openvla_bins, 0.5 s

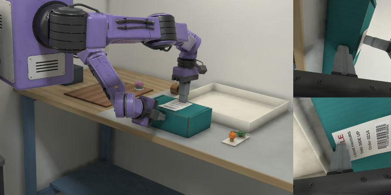R 135 5 1703, -7 96 29, -70 16 -69, 0. L 47 66 1607, 55 20 81, 31 -95 3, 0. Base. Camera 614, 5 -95 -31

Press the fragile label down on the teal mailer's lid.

111 135 108 128 128 128 0 128 128 128 128 128 128 0 128 128 128
